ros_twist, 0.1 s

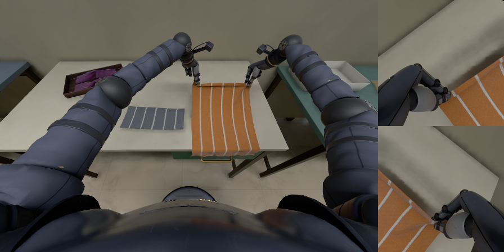R 672 -315 957, -29 16 -94, 94 21 -26, 0, tips 14 43 124, 26 48 125, 6 51 126, -10 43 56, -22 42 51. L 682 -40 961, -28 -17 -94, -95 17 26, 0, tips 16 -45 124, 26 -46 124, 7 -50 127, -10 -43 56, -22 -42 51. Base. Head 0 57. Camera 120 0 1403, 54 0 -84, 0 -100 0

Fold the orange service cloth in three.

right_twist: {linear: {x: 0.003, y: 0.000, z: -0.011}, angular: {x: 0.00, y: 0.00, z: 0.00}}
right_gripper: {position: 0.000}
right_thumb: {thumb_x: 0.000, thumb_y: 0.000, thumb_z: 0.000}
right_index: {index_x: 0.000, index_y: 0.000, index_z: 0.000}
right_middle: {middle_x: 0.000, middle_y: 0.000, middle_z: 0.000}
right_ring: {ring_x: 0.000, ring_y: 0.000, ring_z: 0.000}
right_little: {little_x: 0.000, little_y: 0.000, little_z: 0.000}
left_twist: {linear: {x: 0.007, y: 0.000, z: -0.013}, angular: {x: 0.00, y: 0.00, z: 0.00}}
left_gripper: {position: 0.000}
left_thumb: {thumb_x: 0.000, thumb_y: 0.000, thumb_z: 0.000}
left_index: {index_x: 0.000, index_y: 0.000, index_z: 0.000}
left_middle: {middle_x: 0.000, middle_y: 0.000, middle_z: 0.000}
left_ring: {ring_x: 0.000, ring_y: 0.000, ring_z: 0.000}
left_little: {little_x: 0.000, little_y: 0.000, little_z: 0.000}
cmd_vel: {linear: {x: 0.000, y: 0.000}, angular: {z: 0.00}}
head: {pan: 0.00, tilt: 0.00}
